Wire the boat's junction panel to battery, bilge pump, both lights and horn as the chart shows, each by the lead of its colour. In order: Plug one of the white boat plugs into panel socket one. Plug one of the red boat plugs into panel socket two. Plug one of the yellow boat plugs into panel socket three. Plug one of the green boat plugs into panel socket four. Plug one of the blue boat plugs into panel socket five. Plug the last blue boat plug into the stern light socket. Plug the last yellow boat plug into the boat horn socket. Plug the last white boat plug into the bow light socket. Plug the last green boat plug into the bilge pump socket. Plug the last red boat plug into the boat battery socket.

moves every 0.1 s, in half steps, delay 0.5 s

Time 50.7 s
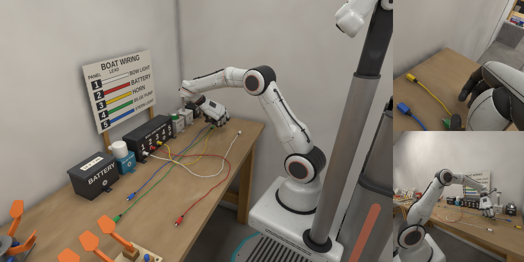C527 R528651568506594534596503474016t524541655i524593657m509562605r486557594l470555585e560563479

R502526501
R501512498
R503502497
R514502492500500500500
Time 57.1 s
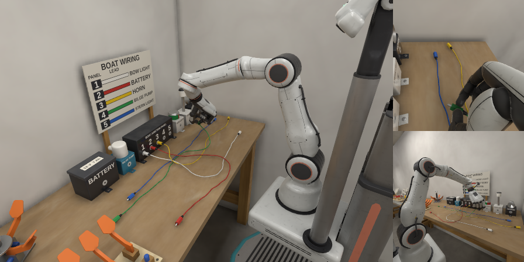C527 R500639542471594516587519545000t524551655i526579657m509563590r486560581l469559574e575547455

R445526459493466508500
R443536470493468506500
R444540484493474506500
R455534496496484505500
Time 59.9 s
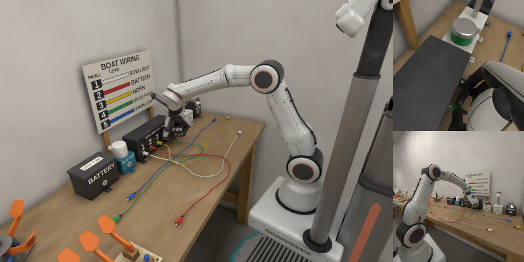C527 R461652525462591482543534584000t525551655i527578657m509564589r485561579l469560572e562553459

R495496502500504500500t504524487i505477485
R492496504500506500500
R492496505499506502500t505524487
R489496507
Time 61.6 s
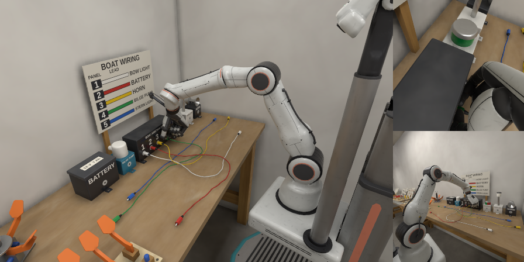C527 R458652526461591484547535581000t522552655i526579658m509564588r486561579l469559572e560555459

Rt500498500i500502500
R502500501t500497500i499503500
Rt500494500i499507500m500499503r500499502l500499502
Rt501493499i499508499m500499508
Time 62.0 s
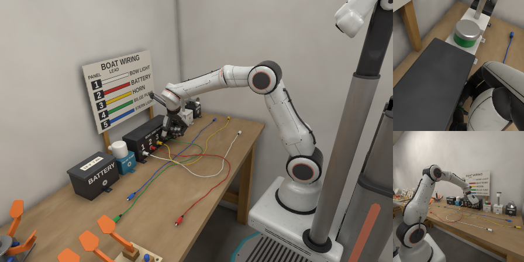C527 R459652526462591483543534584000t523552655i526579658m509564588r486561579l469559572e561554459

Rt502496499i500505499m500499508r500497508l501498507
Rt502500500m500500509r500498505l501499505
R501498496m500500508r500496506l502497505
Rm500499507r500498505l501498504
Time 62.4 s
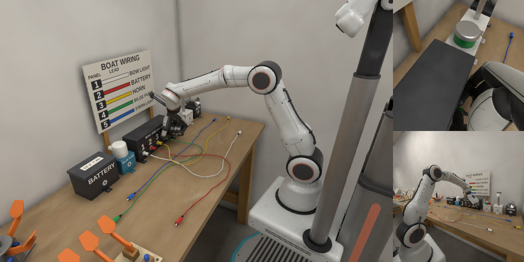C527 R459652526462591483543534583002t522549655i526581658m509564588r486561579l469559572e561554459

R503498499m500500503l501499504
Rm500500502r500500503
Rr500501502l500500502
R509490499t500496500i499504500r500501502l500501502
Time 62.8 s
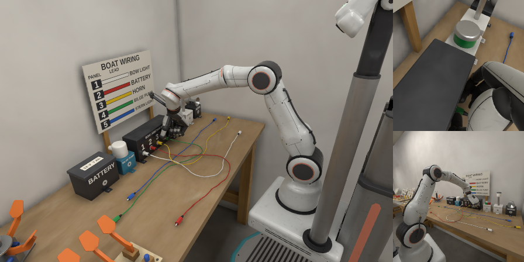C527 R459652526462591483543534583011t524544654i525589657m509563598r486558586l469557578e561554459

R523474496r500501502
R536454488500494500500
R545434476502486501500
R534436453504478501500
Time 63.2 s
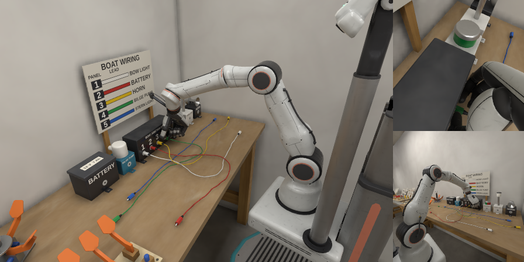C527 R459652526462591483543534583010t524545655i525589657m509562604r486556591l470555583e561554459

R510454425505470504500
R488478410505466504500
R480488410507464505500
R480492414507462505500
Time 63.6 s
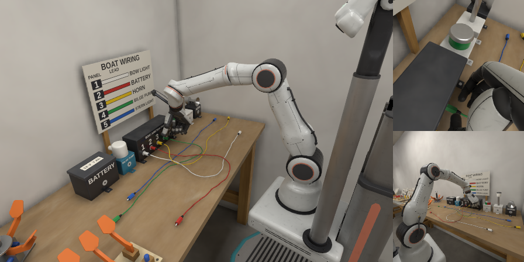C527 R463647525462591482542534584015t524541655i524593657m509562605r486557594l469556585e565551457

R479494418505462504500
R478496422504464506500
R476498425504464506500
R475498423506462507500
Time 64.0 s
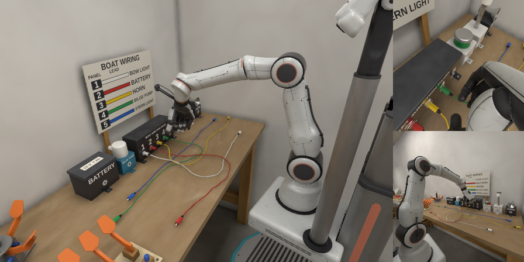C527 R466637510463590478522532592016t524541655i524593657m509562605r486557594l469556585e577546449

R474500425506462507500
R474502425504464506500
R474504425504464506500
R473506422504464506500
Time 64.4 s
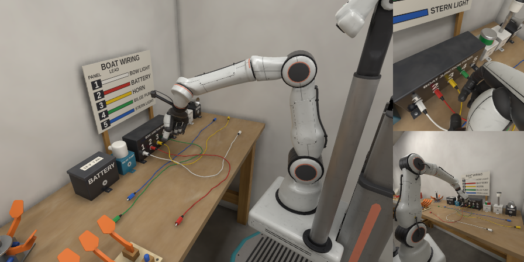C527 R461636492467591473495527596016t524541655i524593657m509562605r486557594l469556585e583544444

R476510421504464506500
R474516420505462508500
R473520418505462508500
R471526415504464506500
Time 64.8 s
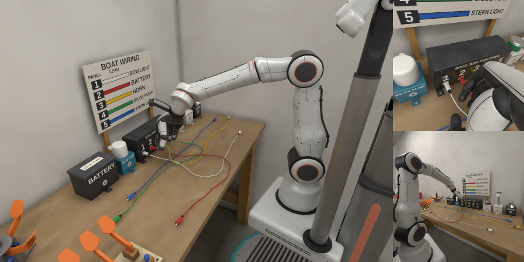C527 R455637475472591470468521592016t524541655i524593657m509562605r486557594l469556585e585543441

R470536412504466506500
R475538423502472505500
R483534441501484504500
R490522464499494504500
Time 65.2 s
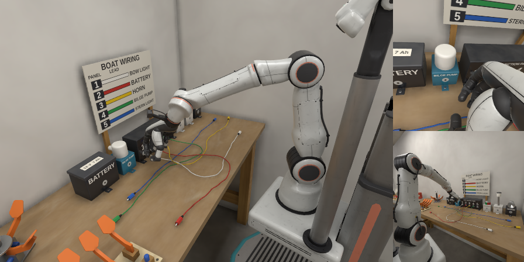C527 R450639458478592467442515580016t524541655i524593657m509562605r486557594l469556585e584543440

R497508486
R501500498
hold
hold
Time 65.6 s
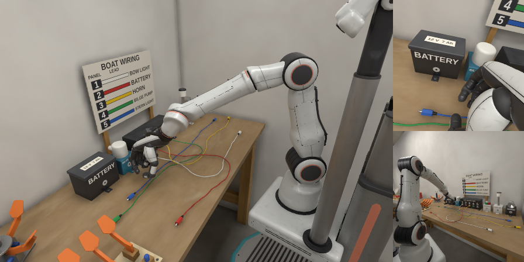C527 R444647439484593467424510564016t524541655i524593657m509562605r486557594l469556585e578545439

hold
hold
R501498503
R501498504
